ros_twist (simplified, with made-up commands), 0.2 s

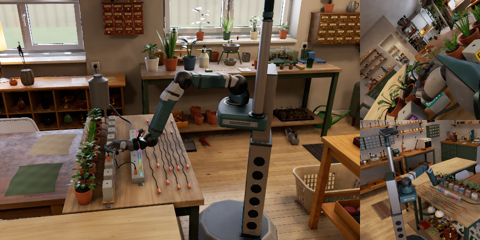R 639 487 131, 26 96 -9, 96 -27 -4, 8, tips 17 31 106, 18 64 108, 7 44 70. Base. Camera -10 1789 909, 20 -90 -39, -98 -22 1

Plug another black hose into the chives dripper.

twist: {linear: {x: -0.022, y: -0.071, z: 0.080}, angular: {x: -0.07, y: 0.01, z: -0.04}}
gripper: {position: 0.019}
thumb: {thumb_x: 0.001, thumb_y: -0.006, thumb_z: -0.001}
index: {index_x: 0.000, index_y: 0.000, index_z: 0.000}
middle: {middle_x: -0.005, middle_y: -0.002, middle_z: 0.016}
cmd_vel: {linear: {x: 0.000, y: 0.000}, angular: {z: 0.00}}
